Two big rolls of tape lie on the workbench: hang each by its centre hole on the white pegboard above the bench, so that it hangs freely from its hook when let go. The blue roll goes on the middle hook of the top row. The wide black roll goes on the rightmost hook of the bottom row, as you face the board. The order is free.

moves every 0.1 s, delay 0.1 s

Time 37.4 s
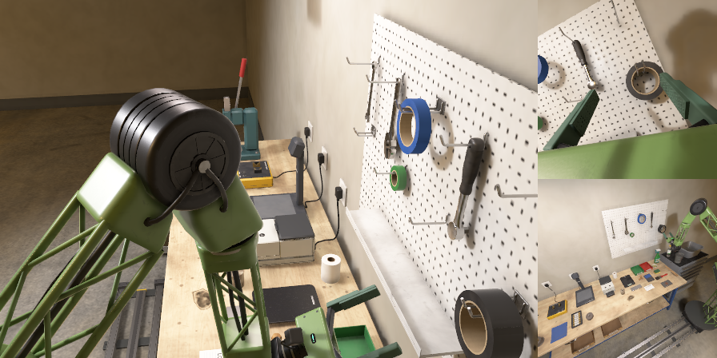C527 R548643403588453502512518402104e472560386

done
